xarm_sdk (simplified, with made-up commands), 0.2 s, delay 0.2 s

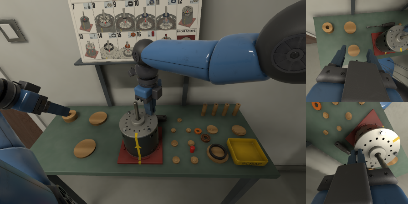R 511 149 941, 0 0 -100, -79 61 0, 9. L 454 445 1026, 53 -22 -82, -39 -92 0, 66. Base. Camera 105 140 1314, 77 -1 -64, -5 -100 -5
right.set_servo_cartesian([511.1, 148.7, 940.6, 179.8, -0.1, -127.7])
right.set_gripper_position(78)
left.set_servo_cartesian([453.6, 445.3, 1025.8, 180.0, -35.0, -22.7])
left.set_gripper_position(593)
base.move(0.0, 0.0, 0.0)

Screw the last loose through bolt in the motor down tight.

right.set_servo_cartesian([511.3, 148.7, 940.4, 180.0, 0.0, -126.9])
right.set_gripper_position(214)
left.set_servo_cartesian([453.9, 445.5, 1025.6, 180.0, -35.0, -22.7])
base.move(0.2, 0.2, 0.0)
